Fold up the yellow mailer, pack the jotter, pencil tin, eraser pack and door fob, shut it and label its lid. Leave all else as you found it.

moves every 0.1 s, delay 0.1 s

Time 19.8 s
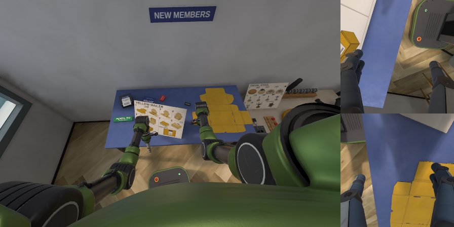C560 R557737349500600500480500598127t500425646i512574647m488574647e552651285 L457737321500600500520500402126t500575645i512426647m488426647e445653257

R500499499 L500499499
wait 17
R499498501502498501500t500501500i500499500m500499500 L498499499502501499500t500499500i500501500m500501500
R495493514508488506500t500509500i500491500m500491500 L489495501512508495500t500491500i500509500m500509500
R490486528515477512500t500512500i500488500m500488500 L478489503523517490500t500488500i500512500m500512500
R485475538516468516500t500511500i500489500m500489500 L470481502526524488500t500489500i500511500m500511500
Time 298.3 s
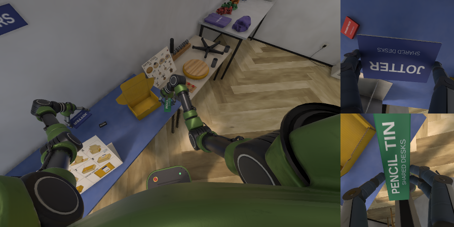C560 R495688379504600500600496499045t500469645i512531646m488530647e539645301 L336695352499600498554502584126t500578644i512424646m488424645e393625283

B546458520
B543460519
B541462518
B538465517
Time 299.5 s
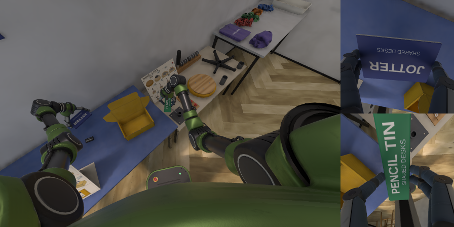C561 R495688379504600500600496499045t500469645i512531646m488530647e538645297 L336695351499600498554502584126t500578644i512424645m488424645e391625280

B507493503
hold
hold
hold
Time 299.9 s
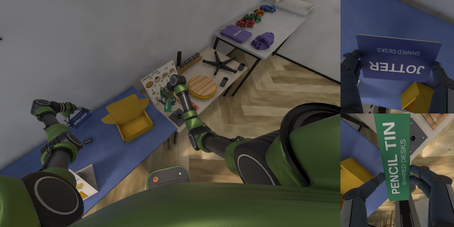C561 R495688379504600500600496499045t500469645i512531647m488530647e538645297 L336695351499600498554502584126t500578644i512424645m488424645e391625280

hold
hold
hold
hold
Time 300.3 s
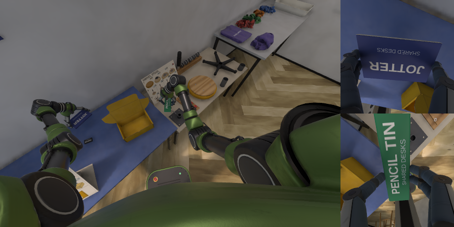C560 R496688379504600500600496499045t500469645i512531647m488530647e539645298 L336695352499600498554502584126t500578644i512424645m488424645e392625281

hold
hold
hold
hold
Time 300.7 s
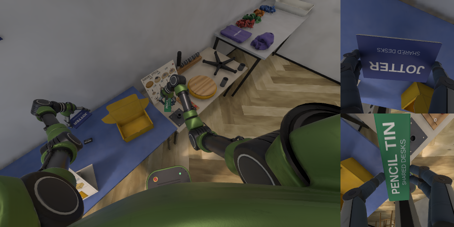C560 R495688379504600500600496499045t500469645i512531647m488530647e538645298 L336695352499600498554502584126t500578644i512424645m488424645e391625281

hold
L512500489500515506500
L524502479501531512500
L533504471501542516500
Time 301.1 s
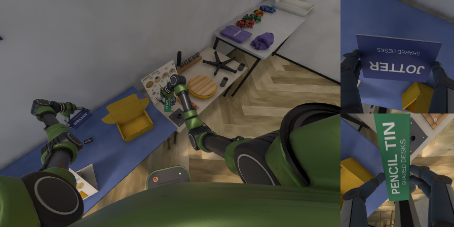C560 R496688379504600500600496499045t500469645i512531647m488530647e539645298 L338696350495600499562504579126t500578644i512424645m488424645e396630278

L535502469501544517500
L536502469502544518500
L537503468502544518500
L538503468502544518500
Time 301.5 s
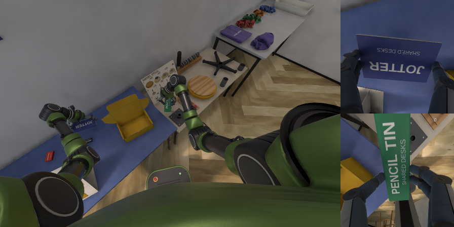C560 R495688379504600500600496499045t500469645i512531647m488530647e538645298 L349697340475596509591520536126t500578644i512424645m488424645e412644266

L539502469501544518500
L540501470501544517500
L542500472500544517500
L543500474499544517500
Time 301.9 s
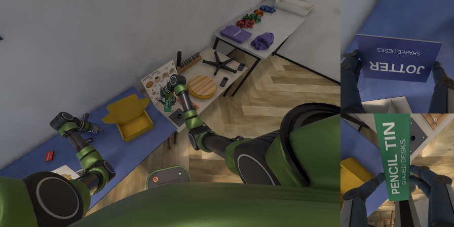C560 R495688379504600500600496499045t500469645i512531647m488530647e538645298 L361698331465590526592538491126t500578644i512424645m488424645e424651255

L543500478498544516500
L543499483497544515500
L543499488495545514500
L544499494493545514500
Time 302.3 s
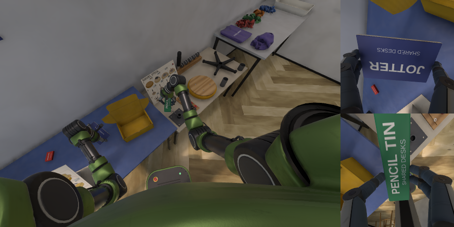C560 R495688380504600500600496499045t500469645i512531647m488530647e538645298 L376698323467583544564554446126t500578644i512424645m488424645e438655242

L544500500491545513500
L544500507490544512500
L543501514488544512500
L543502522487544512500
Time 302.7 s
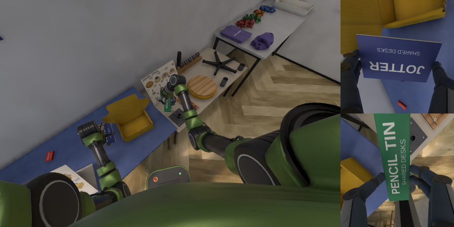C560 R495688380504600500600496499045t500469645i512531647m488530647e538645299 L394698323482584551508553415126t500578644i512424645m488424645e443655235

L544503528485543512500
L545506533483542511500
L547508538482541512500
L550511542480540512500
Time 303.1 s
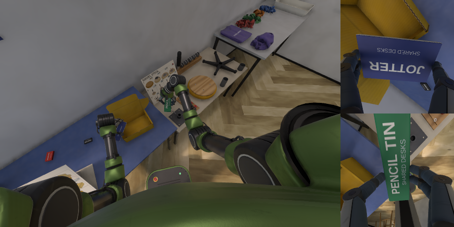C560 R495688380504600500600496499045t500469645i512531647m488530647e538645298 L410700334494592540455533417126t500578644i512424645m488424645e441655245

L551513544480538512500
L545512538482531510500
L535510529487523507500
L520506516493513504500
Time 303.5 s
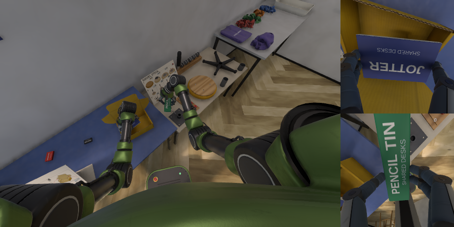C560 R495688379504600500600496499045t500469645i512531647m488530647e538645298 L425705347494598521422508438126t500578644i512424645m488424645e443652259

L508502506
hold
hold
L500499499
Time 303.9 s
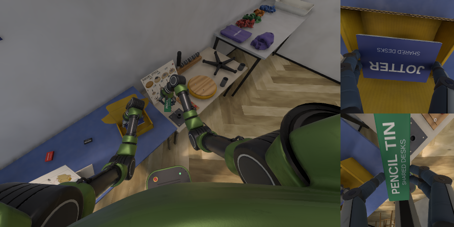C560 R495688379504600500600496499045t500469645i512531647m488530647e538645298 L430707351492599515415501447126t500578644i512424645m488424645e445651265

L500499499500500500500
hold
L500510500498500499500
L499529501494501496500
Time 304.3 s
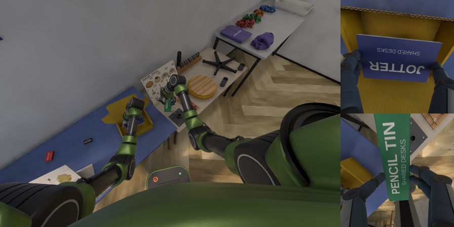C560 R495688379504600500600496499045t500469645i512531647m488530647e538645298 L430707351492599515415502447126t500578644i512424645m488424645e445651265

L498546501490501494500
L498554502489501493500
L498548501491501494500
L499536500
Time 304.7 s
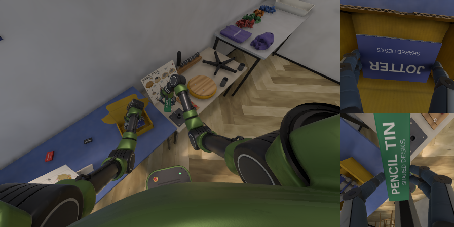C560 R495688379504600500600496499045t500469645i512531647m488530647e538645298 L430723352499600504415501448126t500578644i512424645m488424645e444646276

L500521498t500492503i500508503m500507503
L501509498500500500500t500500501i500500501m500500501
Lt500501499i500498499m500499499
Lt500502498i500497498m500498498
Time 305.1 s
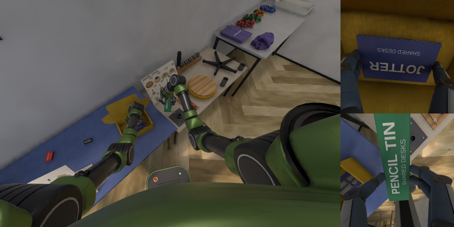C560 R495688379504600500600496499045t500469645i512531647m488530647e538645298 L430731351501600501415502448126t500580643i512423645m488423645e444645279

Lt500504497i500496497m500496497
Lt500507496i500493496m500493496
Li500494496m500493496
hold
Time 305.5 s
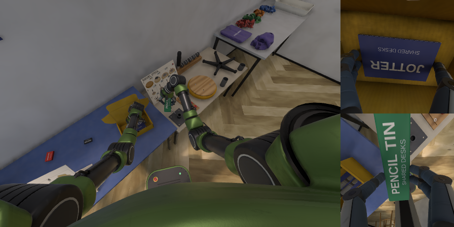C560 R495688379504600500600496499045t500469645i512531647m488530647e538645298 L430731352501600501415502448126t500583641i512419643m488420643e444645279

hold
hold
R497499496505492499500
R492500492514479498500 Li500499500
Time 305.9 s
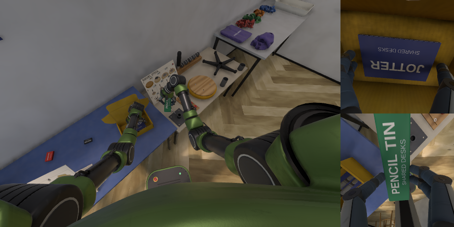C560 R495688379504600501600496501045t500469645i512531647m488530647e538645298 L430731352501600501415502448126t500586639i512415640m488415640e444645279

R487501487522466497500
R484501485526460496500
R483501483526459496500
R484502484526459495500
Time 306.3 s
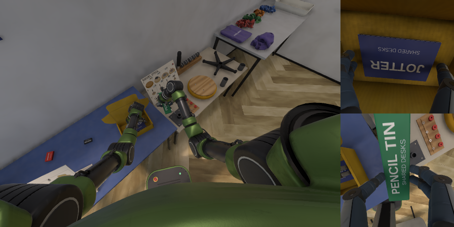C560 R490689375501595531589485542045t500469645i512531647m488530647e539650287 L430731352501600501415502448126t500586639i512414640m488415640e444645279

R484502484526458495500 L500492499
R484502485526458495500 L500478499
R484502485525458495500 L500464499502500501500
R484502485525458495500 L500456499506500504500
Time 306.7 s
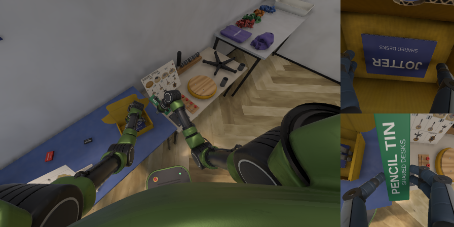C560 R484690371483581556556461573045t500469645i512531647m488530647e542653276 L430725352501600502415502448126t500586639i512414640m488415640e444646276

R483501485525458494500 L501454498509500506500
R483501485525458493500 L502453497511500507500
R483501485525458492500 L495460492514492506500t500489506i500510506m500509505
R483502486524457491500i500486496 L483474482519478505500t500486507i500514507m500512507
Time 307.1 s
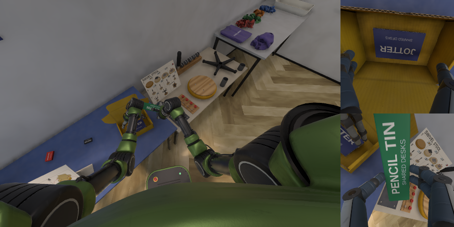C560 R477690366457564564512434574045t500469645i512531647m488530647e545655269 L429708351493599515416502446126t500585640i512416641m488416641e444650266

R481502486524457491500 L472487473523466503500t500486506i500514506m500512506
R481503487524458490500 L467494469525460501500t500489502i500512502m500511503
R480503487524458489500 L466496469525459499500t500487500i500512501m500510501
R480502488523458488500 L467498470525459498500t500489500i500512500m500513500
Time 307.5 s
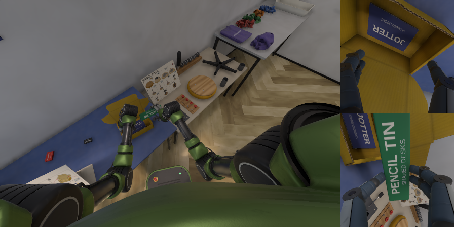C560 R469691362433553552469417546045t500469645i512530647m488530647e546655267 L418705342480591537447522418118t500567646i512434647m488431647e443654250

R480502488523458487500 L468500472525459497500t500489500i500512500m500512500
R479502489522458486500 L469502474524459497500t500488500i500512500m500512500
R479503490522458486500 L470504476524459496500t500489500i500512500m500512500
R478503490522459485500 L470505478523458495500t500489500i500512500m500512500
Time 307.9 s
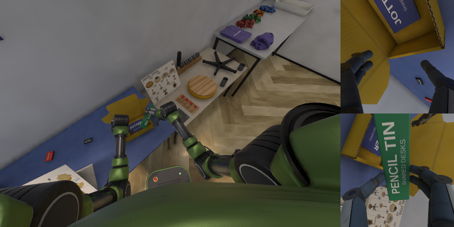C560 R461692357421555527443418498045t500469645i512530647m488530647e543654270 L406705333461579548493549413089t500553646i512448647m488446647e443655237

R477504491522459484500 L470505481523458494500t500489500i500512500m500512500
R476504491522459484500 L469506484522458493500t500489500i500510500m500512500
R476504492521459483500 L469507486521457493500t500496500i500503500m500504500
R475504491521459482500 L469507488520457492500t500498500i500503500m500502500
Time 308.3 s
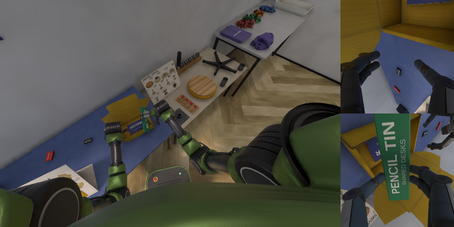C560 R454694354424564506441434453045t500469645i512530647m488530647e539653274 L396707328444570544533568434066t500542646i512459647m488459647e444655232

R475505492521459482500 L470507489519457492500t500496500i500503500m500503500
R474506493521460481500 L469507490519457491500t500489498i500508499m500508499
R473508494521460481500 L469508492518456491500t500497500i500502500m500502500
R471509494521460481500 L468508493518456490500t500502500i500499500
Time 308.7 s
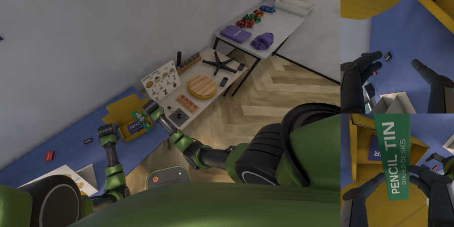C560 R444697351446583489468468411045t500469645i512531647m488530647e529650280 L383710324431569524568572486053t500534645i512465646m488464646e444655234

R471511494521460481500 L468508494517457490500
R471512494522461480500 L468508495517457489500m500499500
R472513494522461480500 L468508496516457489500
R472514495522461480500 L468508497516456488500
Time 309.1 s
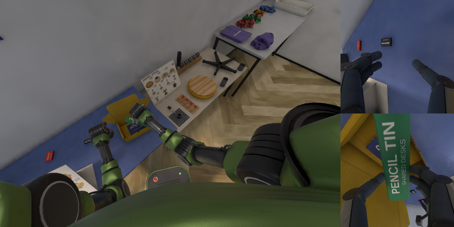C560 R433702349474596493512496401045t500469645i512531647m488530647e519646283 L371714321434575501570560539060t500539645i512462646m488462647e441655240

R475513496519464482500 L467509498515456487500
R480510496516471485500 L467509499515456487500
R487506497511481490500 L467508500515457486500
R494502498506490495500 L468508500515457486500
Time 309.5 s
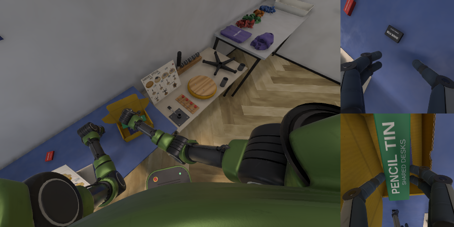C560 R426706349493600506547509412045t500469645i512531647m488530647e512643284 L361718321449585486548542577060t500539645i512462646m488462646e436654246

R499500499 L468508500514457485500
L468509500514457485500
R502499499500500501500 L467508500515458484500
L467509500515458484500
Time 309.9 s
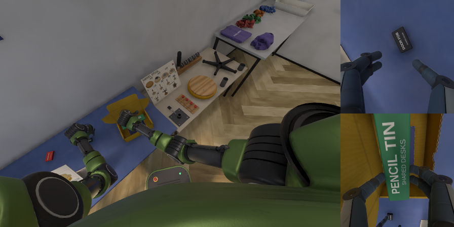C560 R425707349495599509552510415045t500469645i512531647m488530647e511642283 L348722321480596483500518598060t500539645i512462646m488462646e422651255

L471507500514462485500
R501499499 L477506499511469488500
L486503499508479492500
L493500499
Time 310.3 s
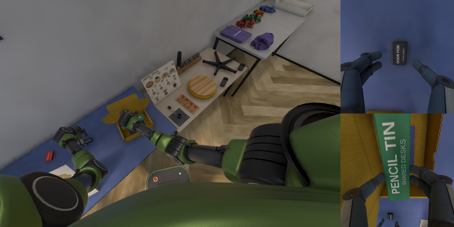C560 R426707349494599509552511415045t500469645i512531647m488530647e511642283 L340725321500600492464507593060t500539645i512462646m488462646e415648258

L499499499501496499500
hold
hold
hold
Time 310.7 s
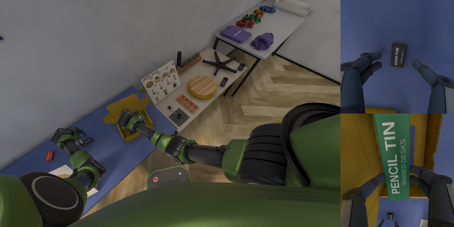C560 R426707349494599509552511415045t500469645i512531647m488530647e511642283 L339725321503600494459507591060t500539645i512462646m488462646e412647259

R502515498497500498500 L501506500t500499500i500501500m500501500
R503531497493500496500 L502514499t500494500i500504500m500504500
R504543496491500494500 L502520499t500497500i500503500m500503500
R503543497491499494500 L501520499t500497500i500503500m500503500
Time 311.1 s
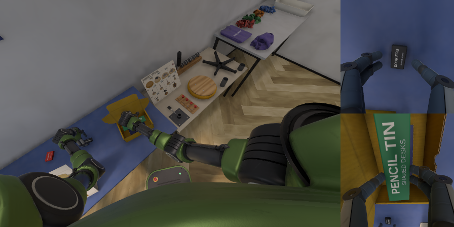C560 R426714348497600504552504415045t500469645i512531647m488530647e509641285 L339728321503600494459507591056t500536645i512464646m488464647e412647259

R503536497494499496500 L501513499t500492498i500507499m500507499
R503525498t500512497i500490498m500490498 Lt500492500i500507500m500507500
R503514498499500500500t500504499i500497499m500497499 Lt500489501i500512500m500512500
Rt500499500i500501500m500501500 Lt500490501i500511500m500511500
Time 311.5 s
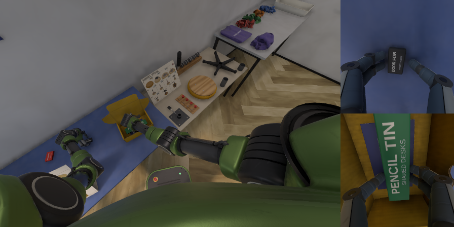C560 R427727347502600497553496415045t500468645i512531647m488530647e501633291 L338732322502600495459505591043t500530645i512470646m488470646e410646260

Rt500498500i500502500m500502500 Lt500489500i500511500m500511500
Rt500497500i500503500m500503500 L503504497t500495498i500503499m500503499
Rt500496500i500504500m500504500 Lt500489497i500506498m500506498
Rt500495500i500505500m500506500 Lt500484494i500510496m500510496
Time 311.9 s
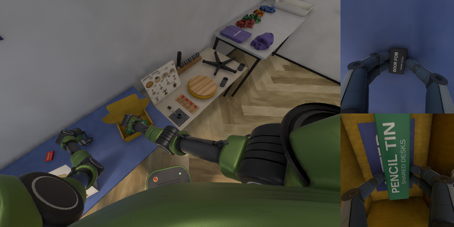C560 R427727347502600496553496415051t500466645i512533647m488533647e500632292 L338732322502600495459505591031t500525645i512477646m488477646e410646260

Lt500485495
Rm500503500 Lt500485495i500511497m500511497
hold
hold
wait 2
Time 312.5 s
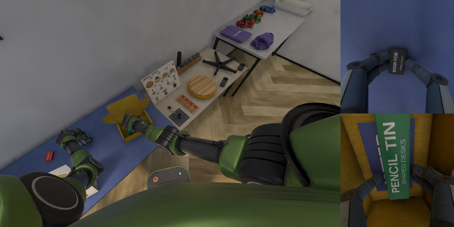C560 R427727347502600496553496415060t500461645i512538647m488538647e500632292 L338732322502600495459506591029t500523644i512478646m488478646e410646260

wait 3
R501496500
R501484500
R501470500501500501500
R501454498506500504500
R503445497511500507500
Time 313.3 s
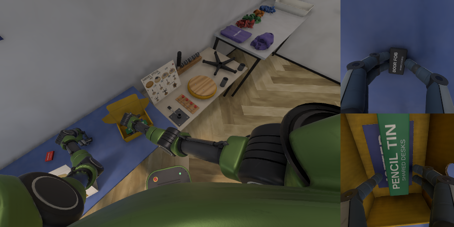C560 R427721347501600497553497415060t500461645i512538647m488538647e505638288 L338732322502600495459506591029t500523644i512478646m488477646e410646260

R520454498509506505500 L503498497
R542473502502513502500 L503491497
R560490506495520499500 L502483498
R568496510491522497500 L502478500500501501500t500487496i500512496m500513496
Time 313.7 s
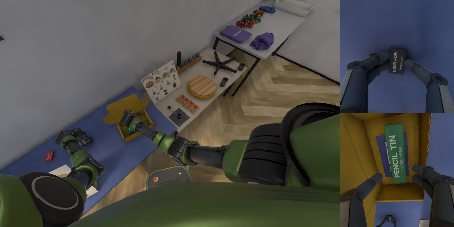C560 R435707348496600505544506411060t500461645i512538647m488538647e519646281 L339730321503600494459506591029t500523644i512477646m488477646e412646260

R570497511490523497500 L509480501497511505500
R570497512490524497500 L517484503493526512500
R570497512490524498500 L525488504490539517500
R569496513490524498500 L528489505489544519500
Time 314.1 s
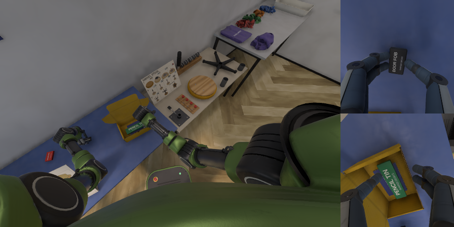C560 R457706351499600495521496402060t500461645i512538647m488538647e527649279 L341725322496600491470507595028t500523644i512477646m488477646e415648258

R569496513489523498500 L530489504489545519500
R568495514490523499500 L530489504489545519500
R569495514490523500500 L530489504490546519500
R568495513491523500500 L530489504490546519500
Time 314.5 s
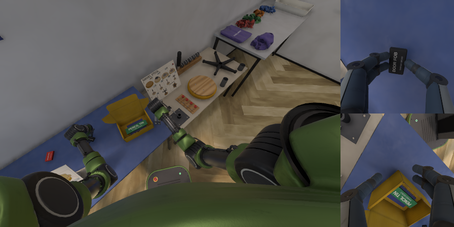C560 R484704356496598481488481403060t500461645i512538647m488538647e536652280 L351720324462592489528523593028t500523644i512477646m488477646e429653251

R552497509493517500500 L531489503490546518500
R528498504497509499500 L531489503490545518500
R509499501499503499500 L530489503490546518500
L529489503491546518500
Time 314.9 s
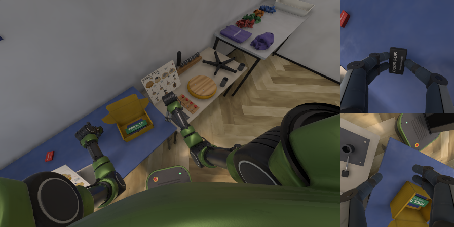C560 R500703359491596475470474408060t500461645i512538647m488538647e539652280 L361716325440580507566544561028t500523644i512477646m488477646e438655242

R500499499 L529490504491546518500
L530490504491546518500
L530489505490546519500
L530489505490546519500
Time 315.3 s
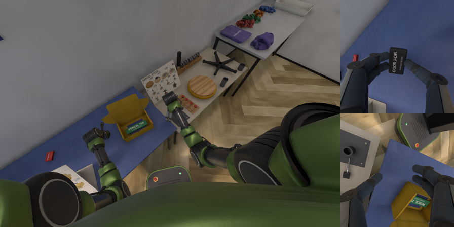C560 R500703359492597475469474408060t500461645i512538647m488538647e540652281 L372712328436568535575565512028t500523644i512477646m488477646e445655234

L529490506490546518500
L529490506491546518500
L529491507490546518500
L529491508490546518500
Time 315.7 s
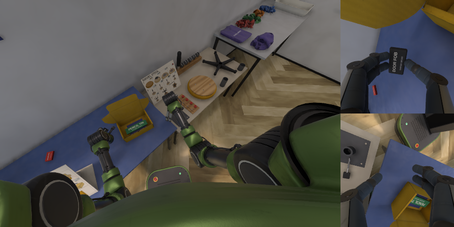C560 R500703359492597475469474408060t500461645i512538647m488538647e539652281 L383708331449560562551579466028t500523644i512477646m488477646e448655228

L529491508490546518500
L529492509491546518500
L530492510491546519500
L530494511490546519500
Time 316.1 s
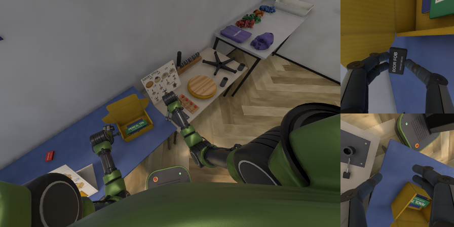C560 R500703360492597475469474408060t500461645i512538647m488538647e539652281 L394706335476560576504579439028t500523644i512477646m488477646e448655227

L529494511490546519500
L529495512490545519500
L529496512490545520500
L530498513490545520500
